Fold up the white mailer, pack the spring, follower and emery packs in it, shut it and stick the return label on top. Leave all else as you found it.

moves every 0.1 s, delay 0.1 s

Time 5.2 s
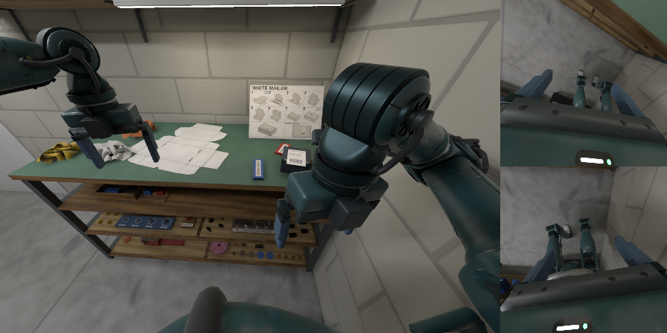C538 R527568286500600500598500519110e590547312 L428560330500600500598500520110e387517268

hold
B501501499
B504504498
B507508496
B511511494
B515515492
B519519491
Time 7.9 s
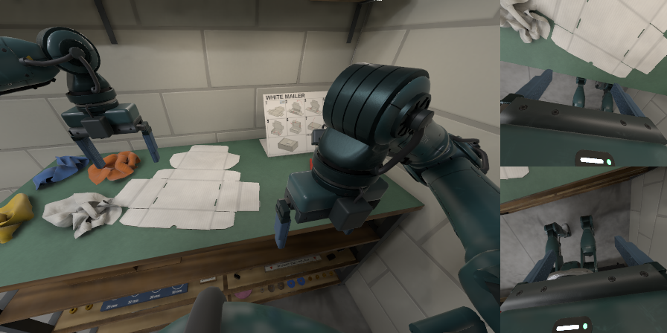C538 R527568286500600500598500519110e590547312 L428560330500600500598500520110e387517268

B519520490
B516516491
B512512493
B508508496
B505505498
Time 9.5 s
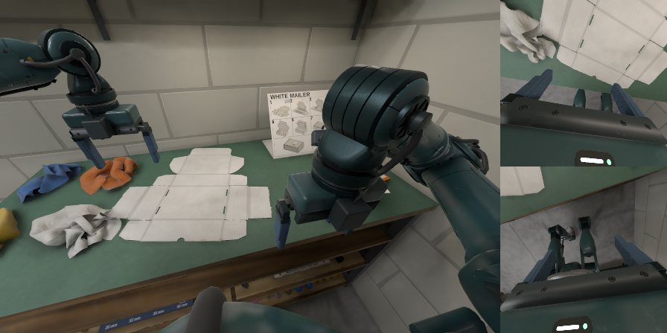C538 R527568286500600500598500519110e590547312 L428560330500600500598500520110e387517268

R500523500e501522499 L500523500e500521500
R500521500e500520500 L500521500e500521500
R500516500e499517501 L500516500e501519500
R500508500e498511501 L500508500e501513500
hold
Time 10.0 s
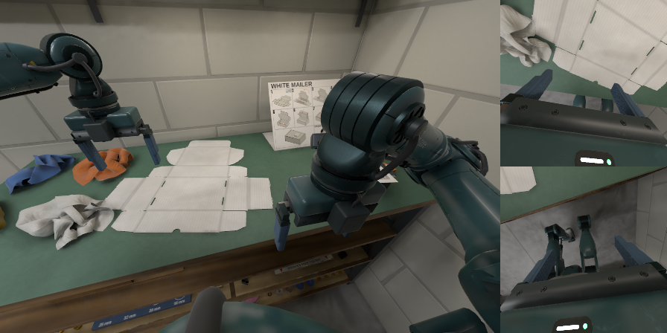C538 R527569286500600500598500519110e590547312 L428561330500600500598500520110e387517268

R500500500
hold
hold
R493503512500501500460e503494499 L492506504500502500460
R486505525500503500460e504489499 L484511508501504500460
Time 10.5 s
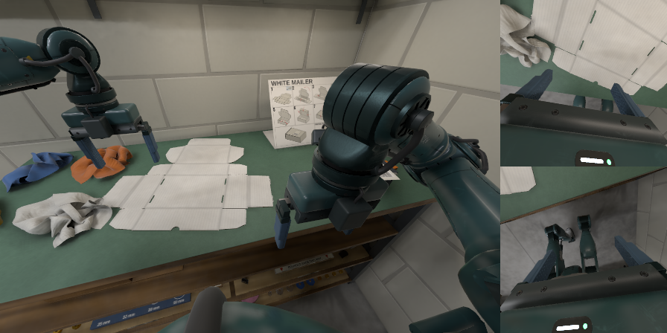C538 R527568286500600500598500519110e589547312 L428560330500600500598500520110e387517268

R479506537501504500460e500482500 L478515511501504500460
R475507545501505500460e495479502 L476516512501505500460
R472509552501505500460e491474503 L474518513501506500460
R469511557502505501460e485472504 L473521514501507500460
R468511559502506501460e476485508 L472522515502507500460
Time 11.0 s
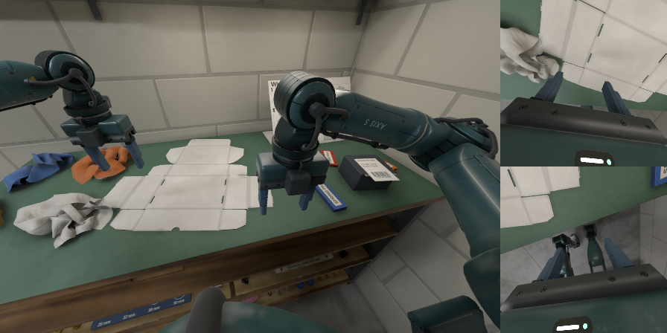C538 R516572307501600500599499512070e588538313 L417568336500600501599500511069e384522268

R470511557502506501460e472497510 L474522515502506501460
R473513552502505500460e470504510 L479522513501504501460
R476514546502504500460 L486522511501503500460
R482516536502503500466 L492523509501502500466
R489517527502502501500 L495523507
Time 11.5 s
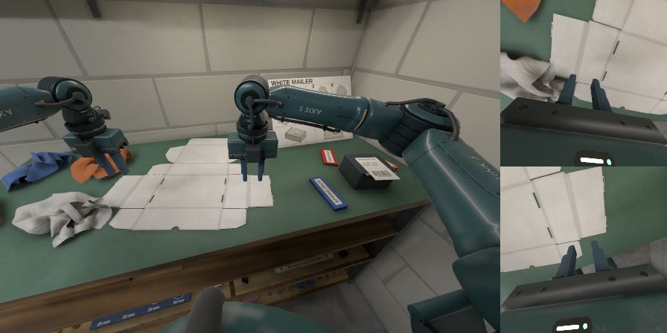C538 R501578336501600502600499502025e573534318 L404580343500600503600500501024e384528269

R494523518501501501500 L498523506
R498528511 L500522505
R499529506 L501521504
R500525504 L500518503
R500516502 L500510502
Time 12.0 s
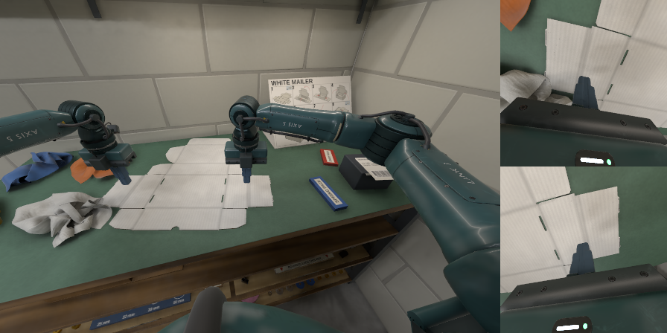C538 R498591345500600503600500500000e569541319 L403592346500600503600500500000e385533272

hold
hold
hold
R500507499 L499507500
R499514499 L499513499
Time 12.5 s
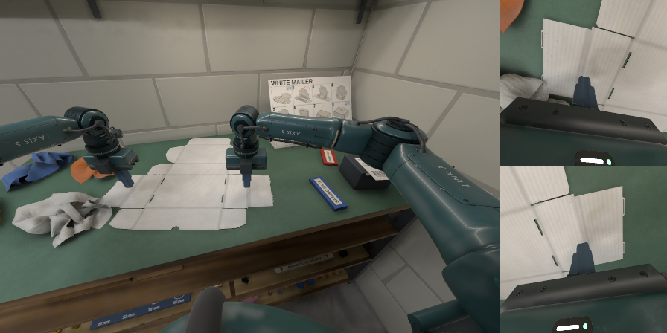C538 R497595346500600504600500500000e569543319 L403595347500600504600500500000e385534272

R499515500 L499515499
R500513500 L500513500
R500512499 L500512500
R500510500 L500510500
R500509500 L500507500
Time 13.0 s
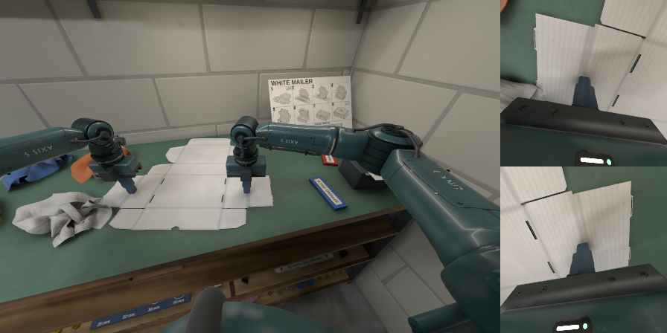C538 R497601346500600504600500500000e569546319 L403601347499600504600501500000e385537273

hold
hold
R508508500 L508507501
R518508501 L518507501e505497505
R529507502 L529506501
R535506503 L535506502499501499500
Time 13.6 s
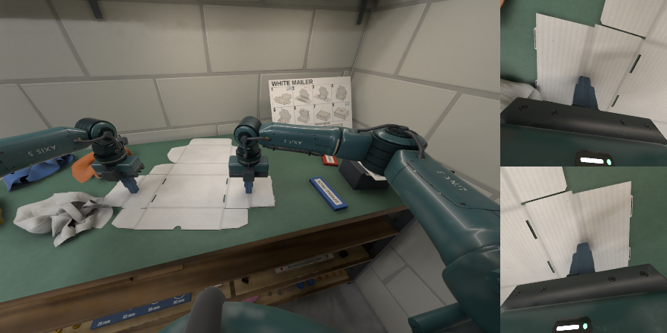C538 R500601346499600504600501500000e572546319 L406601347499600504600501501000e386537274

R536505503 L536505502
R535505502 L535504501
R530504502 L530504502
R523503502 L524504501
R513503502 L514504500
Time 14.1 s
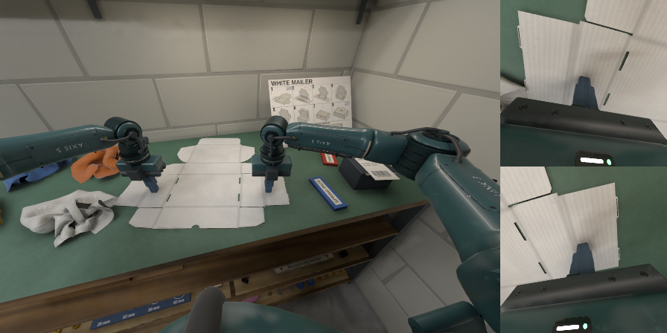C538 R516601346499600504600501500000e586546314 L422601348499600504600501500000e391536279

R506503501
hold
hold
hold
L497493499
L491483496
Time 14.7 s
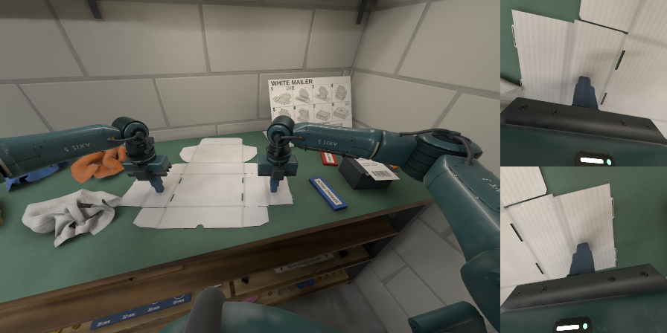C538 R519601347499600504600501500000e589546313 L425601348500600503600500500000e392536280

L480480492501498500500
L469485486500495500500
L456489481500493500500
L449491479500492499500
L451493481500492499500
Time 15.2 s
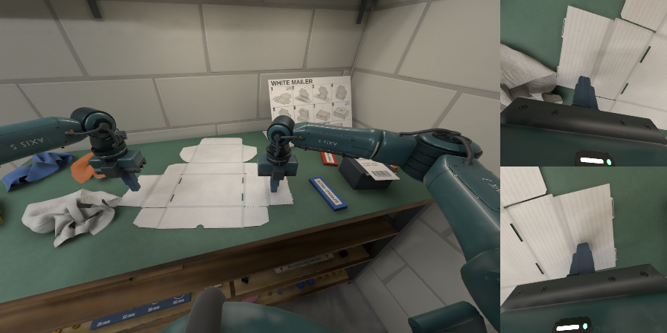C538 R520601347500600504600500500000e589546313 L409593340500600504600500508000e384533270

L459498486499494500500e486498478
L472511493
L482522498
L491524500
L496519501
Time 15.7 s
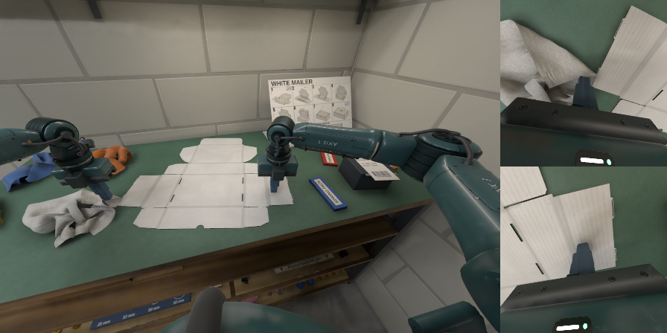C538 R520602347500600504600500500000e589546313 L392598335500600503599499515000e377535261

L499512501
L499507500
L496504500
L490503500
L484503500500499500500
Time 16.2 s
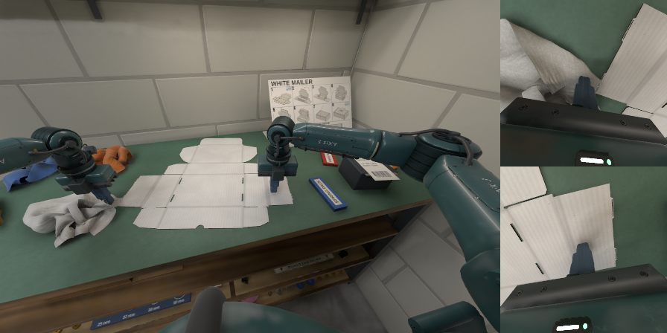C538 R519602347500600504600500500000e588546313 L390602335500600503599499514000e376537261

L481503500
L480503500
L480503501
L483503501
L487503500
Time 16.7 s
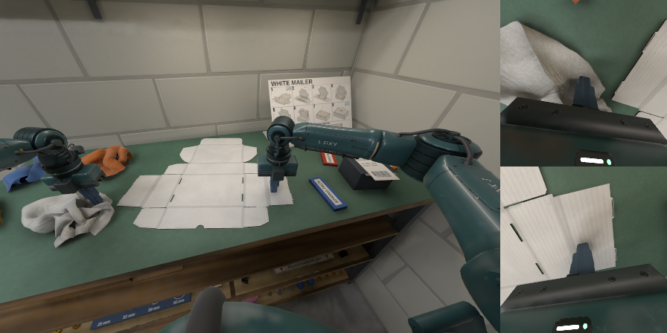C538 R520602347500600504600500500000e588546313 L381602336500600504599499515000e376538260

hold
L497503500
hold
hold
R501496500 L499492500
R502490500 L500480500
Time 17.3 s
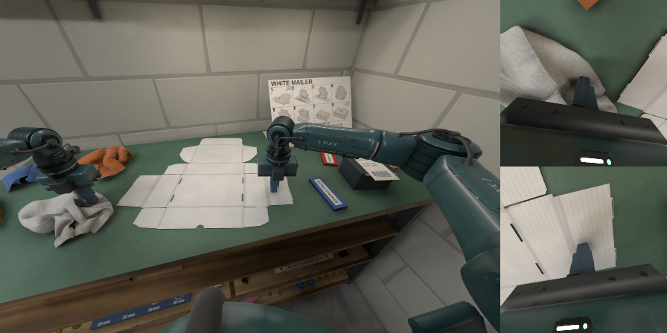C538 R519602347500600504600500500000e588546313 L378602336500600504599499515000e375538260

R505486499500500499500 L502474501
R510487497500500498500 L504478502
R516490495500500496500 L509488504500502502500
R522492493500500495500 L515497505500504504500
R526493492500499494500 L522501507499506506500e508493511
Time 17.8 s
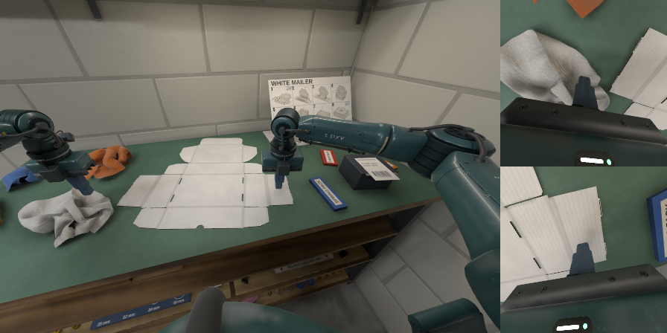C538 R524596345503600503600497500000e591543312 L380592336499600504599500514000e376534260

R527494491500499494500 L527502508499508508500
R525496492500500495500 L526502507499507508500
R520496494500500495500 L520502505500506506500
R512498497 L512502503
L504501501500501501500
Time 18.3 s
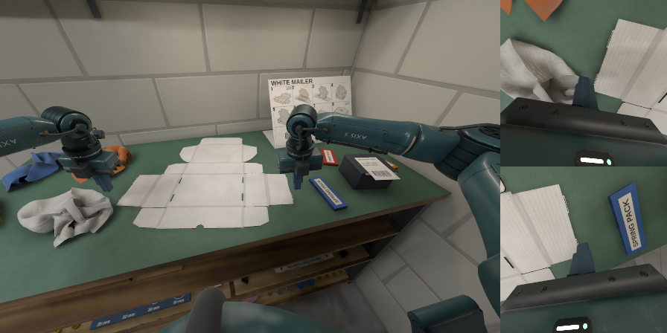C538 R537593341513599504599487501000e599541307 L392593340487599503599513502000e381531266

hold
hold
R501509499 L501507500
R502517499e502504499 L502515500
R502518500e501503499 L502517500
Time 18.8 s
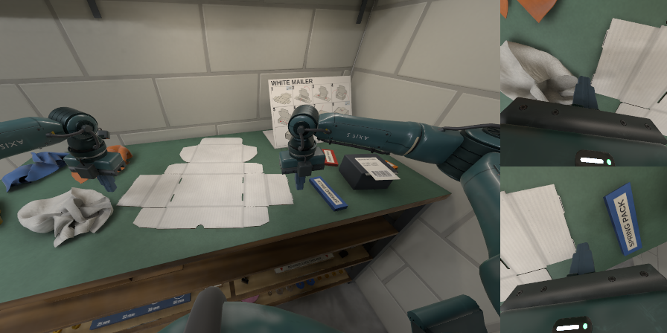C538 R538594341514599504599486501000e599541307 L394594340486599504599514501000e381532267

R500515501 L501515500
R499514500 L501514500
R499511499 L501511500
R500507500 L500507500
L500503500
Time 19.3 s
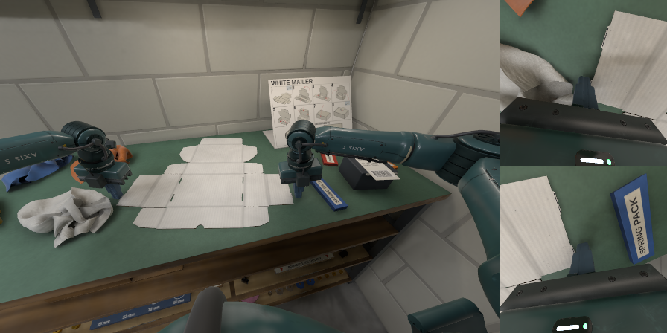C538 R539602341514599504599486501000e600544307 L394602340486599504599514501000e381535268

hold
hold
R498503500 L502502500
R495502500 L504502500
R493502500 L506501500
R493501500 L507501500
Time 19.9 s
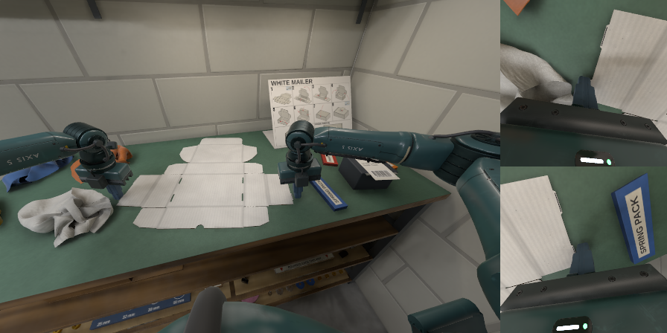C538 R538602341515599504599485501000e599544307 L395602340485599504599515501000e381535268

R494500500 L505500500
R496498501 L503497500
R496492501 L503492500
R496486500 L504486500
R492480499 L507481500
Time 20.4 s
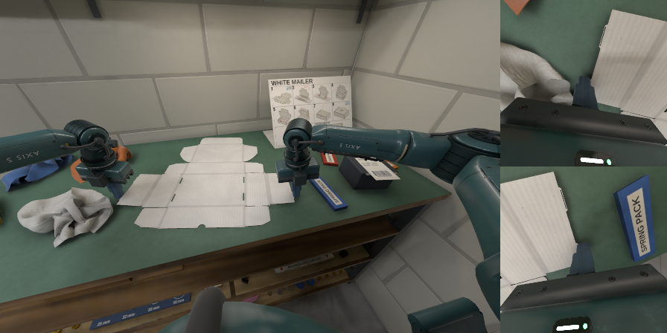C538 R537600341515599504599485501000e598543308 L396600340485599503599515501000e382534268

R488476499 L511476500
R483476500500500504500 L517476501500501496500
R480478500500500506500 L520479501500501494500
R478483500500500507500 L522483501500500493500
R480490500500499506500 L519490501500500495500
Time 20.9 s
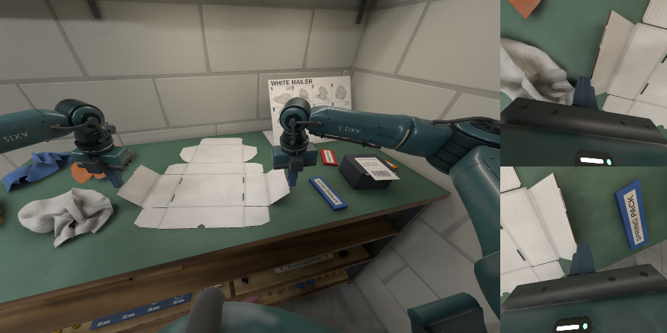C538 R531588341511599503599489501000e595539310 L402588340489599503599511501000e382530268

R494501501500499502500 L504501501500500499500
R510512501500500498500 L489512500500500502500
R517521501500500496500 L482520500500500504500
R516524501500500496500 L483524501500501504500e498505499
R514526501 L486526501
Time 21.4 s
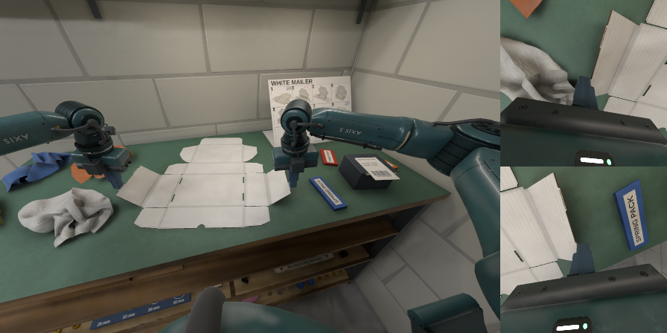C538 R534591341513599504599487501000e596540309 L399591340487599504599513502000e382531268

R512525500 L488525500
R508519500500500500500 L492519500
R503512500 L496512500
R496505500 L503505500
R492500500 L508500500
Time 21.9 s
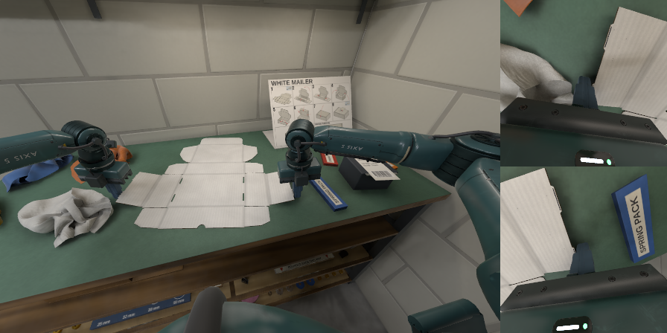C538 R538601341514599504599486501000e599544307 L395601340486599504599514501000e381535267

R490491500 L511491500
R487481500 L514482500
R482474500500499502500 L519475500500500498500
R477471500500499503500 L524472500499500497500
R472471500500500506500e486486507 L528472500499501494500
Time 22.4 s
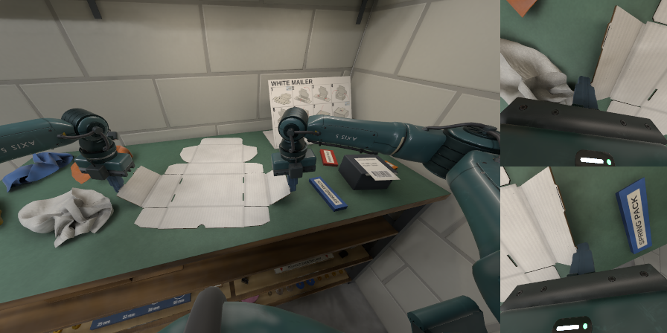C538 R532593341513599503599486501000e595541310 L401592340487599504599513502000e382532268

R469471500500501509500 L531471501500501491500
R467471500500500513500 L532472501501500488500
R466473500500500515500 L533473501500500485500
R463477500500500516500 L536476500500500484500e503494502
R462482499500500516500 L538481500500500484500
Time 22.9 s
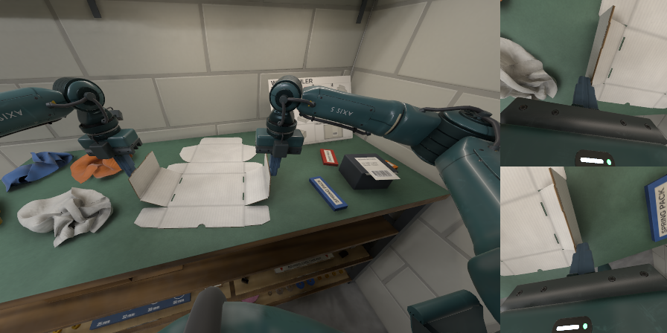C538 R515577341493600503600507501000e589536313 L418577341508600503600492501000e384528270

R460488499500500513500 L541488500500500487500
R465494500500500508500 L535494500500500492500
R496501500500500501500 L504501500500500499500
R532507501500500494500 L468507500500500506500
R550513501500500488500 L450513500500500512500
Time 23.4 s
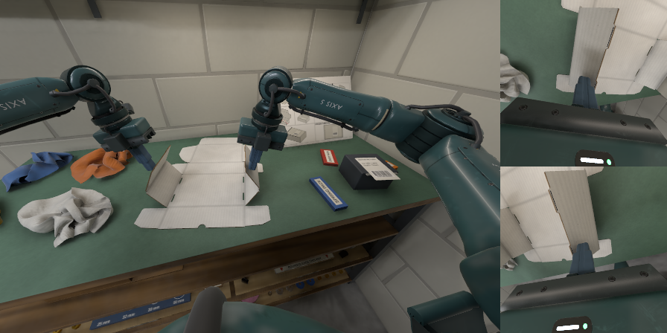C538 R504573340480598503598520501000e583536315 L429573341521598504598479501000e387527272

R552518501500500485500 L448518500500500515500e493499491
R551523501500500484500 L449524500500500516500e494500493
R546525500500500486500 L454525500500500514500
R528516500500500491500 L472517500500500508500
R510506500 L490506500
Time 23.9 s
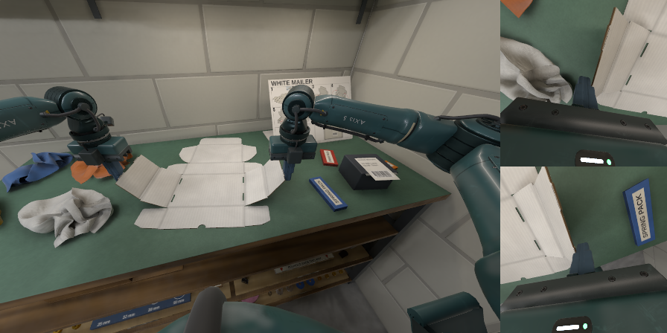C538 R529584341504600503600496501000e595538309 L404584340496600503600504501000e383528268

L498500500500500501500
hold
R500500497 L500500497
R502500485501500499500 L500500483501499501500
R503500473502499498500 L499500467501499502500
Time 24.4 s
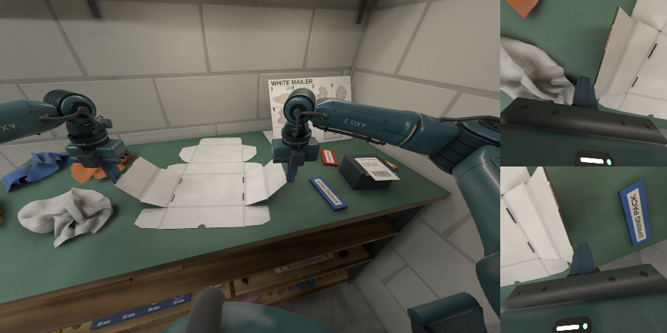C538 R530584339505600503600495501000e596538309 L403584339495600504600505501000e382529267

R504499468502499498500 L498499461502500502500
R503500470502500498500e506496495 L499500465502500502500
R499503479501500498500e500495499 L503502477501500502500
R494505490501499498500e493498504 L507505489501500502500
R488509495501499498500 L512510496501499502500
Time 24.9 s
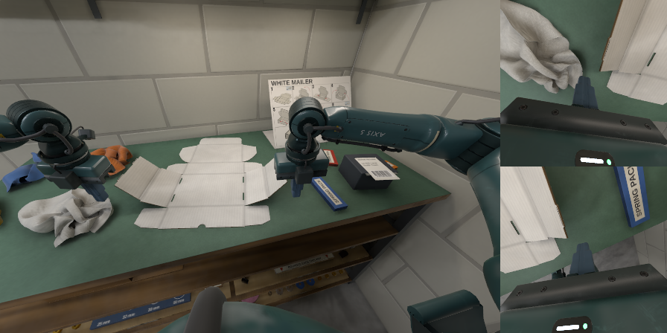C538 R530585326509599507600490502000e600537306 L404585323491599507600509502000e373530253

R484513496501499498500 L516513497501499502500
R482515497502499498500 L519514498501500502500
R482514498502500498500 L520515498501500502500
R484512498 L517513499501500501500
R488509499501500499500 L513509500501500501500
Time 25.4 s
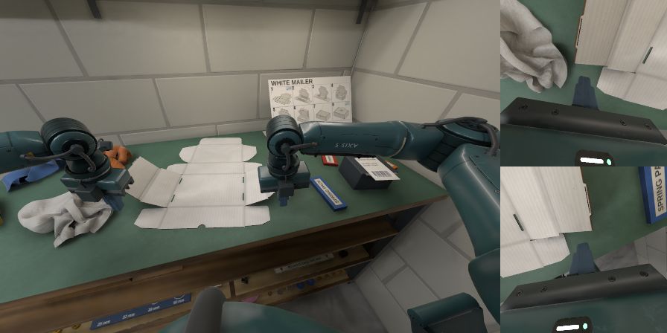C538 R522592324513599510599486502000e591539312 L413592321486599509599513503000e375531256

R494505499 L507505499
hold
L500500500
R500500500
R500501500 L500501500e500496499
R500507501 L502507500
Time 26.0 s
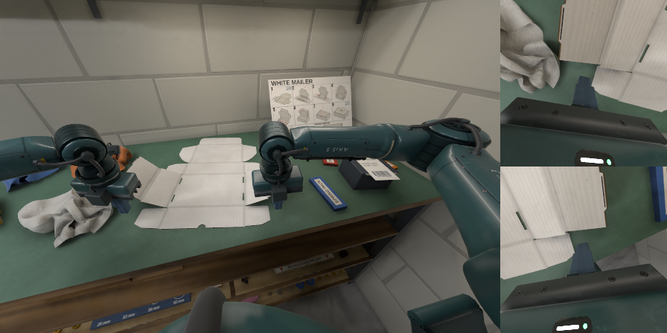C538 R519594323514598511599486502000e587540313 L415594321486598510599514503000e376531258

R500514501500499500500 L504513501
R500517501 L503516501
R499515500 L501515500
R499513500 L501513500
R499511500 L501511500
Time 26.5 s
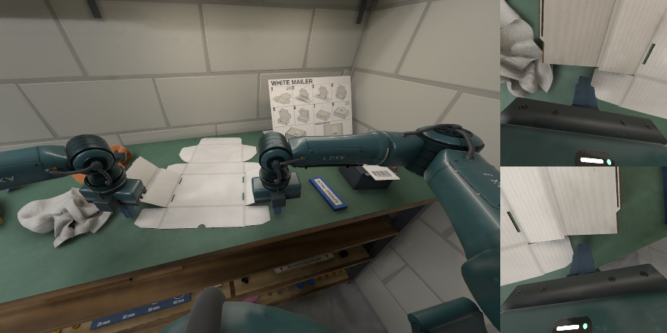C538 R519600324514598511599486503000e587543314 L416600322486598510599514503000e376533260

R500507500 L500507500
hold
L500504500500500499500
hold
hold
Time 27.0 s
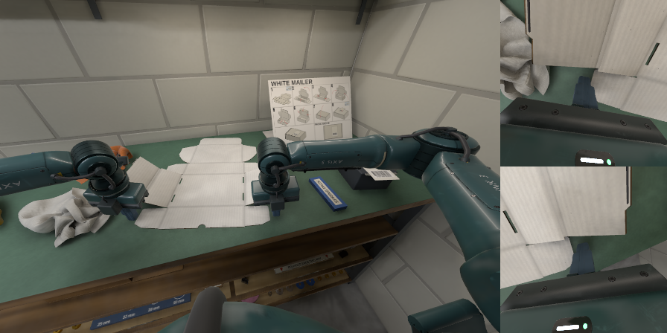C538 R519602324513598511599486503000e587544314 L416602322486598510599514503000e376534261

R498504500 L502503500
R495502500 L504501500
R493502500 L507501500
R493501500 L506501501
R494500500 L504500501
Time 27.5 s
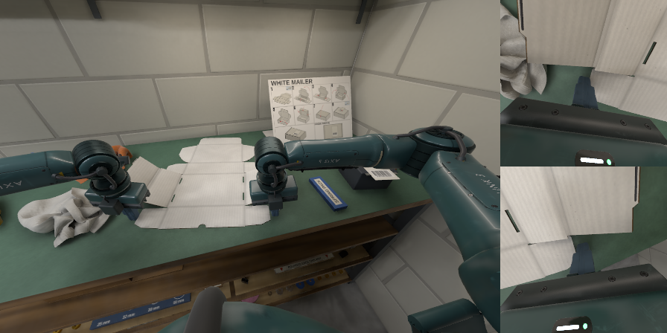C538 R518602324514598511599485503000e586544314 L418602322486598510599514503000e377534261

R497499500 L502498501
R498495500 L501494500
R498490500 L502490500
R496485500 L504485500
R494482500 L506482500
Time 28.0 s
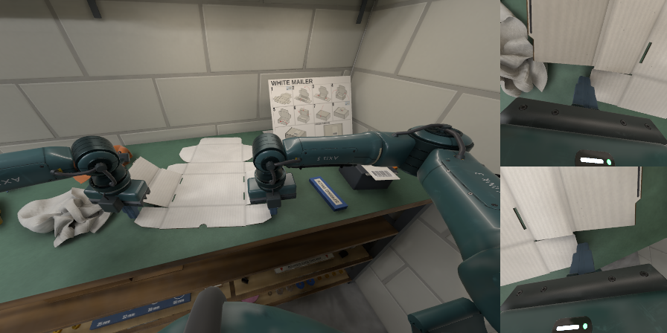C538 R517599324514598511599485503000e585543315 L419599322486598510599514503000e377533261

R491480500500500502500 L509480500
R488479499500500503500 L512480500500500498500
R485481499500500505500 L515482501500500495500
R487486500499500506500 L513487501500500494500
R502499500500500503500 L498499500500501497500
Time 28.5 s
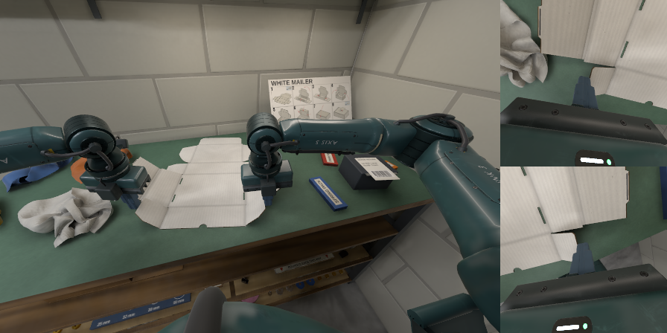C538 R512589323510599511599490503000e582539316 L424589322490599510599510503000e378529262

R518511501500500499500 L482511500500501501500
R521523501500500498500 L479523499500500502500e494507492
R517530501 L484530500
R509526500 L491526500
R502516500 L498516500
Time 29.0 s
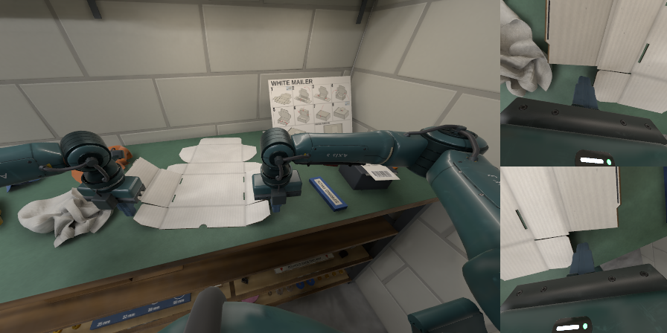C538 R519599324510599510599490503000e589543313 L416599322489599510599510503000e376532259

R497508499 L504507500
R494502500 L507501500
R492493500500500503500 L508493500500500497500
R491485500500500506500 L508486500500500494500
R488481499500500508500 L511481500501500491500
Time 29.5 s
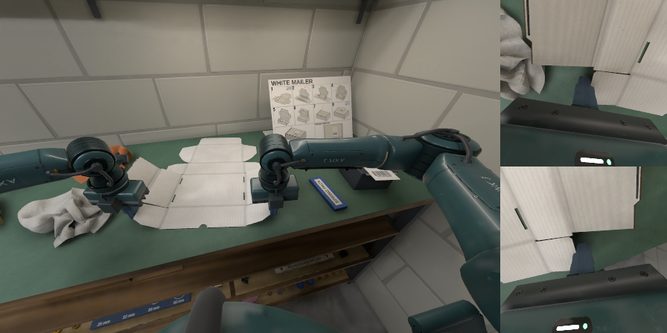C538 R516600324507599510600493503000e588545313 L419600322492599510600507503000e376534260

R484480499500500510500 L516480501501500490500
R480482499499500511500e499494501 L520481501500500490500
R477485500499500511500 L523484501500500489500
R474488500500500511500 L525489501500500489500
R472492499500500511500 L527492500500500489500
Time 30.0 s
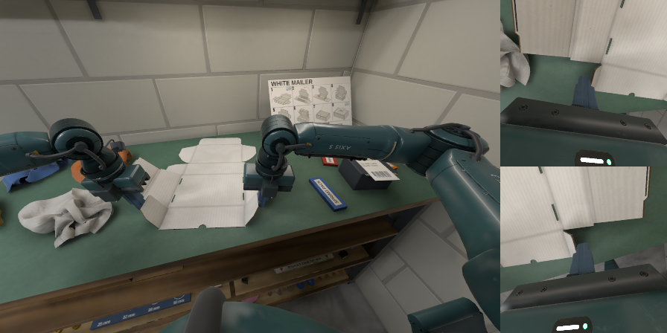C538 R506590323488599510599511503000e588542313 L429590322511599511599488503000e375533258

R472498499500500510500 L528497500500500489500
R474503500500500509500 L526502501500500491500
R475509500 L525508501500500495500e506501510
R476514499500500502500 L525513501
R480518499 L521518500500500499500
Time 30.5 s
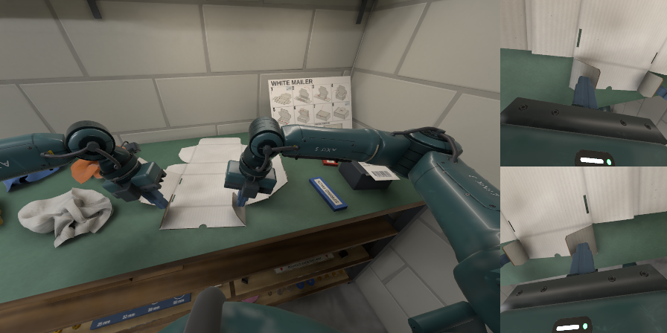C538 R492591323474596510597525503000e583545315 L444591323525596511597475503000e377534262

R485519499 L515519500
R490517500 L510517500
R494514500 L506514500
R498510500 L503510500
R501504500500500500534 L499504500500500500534
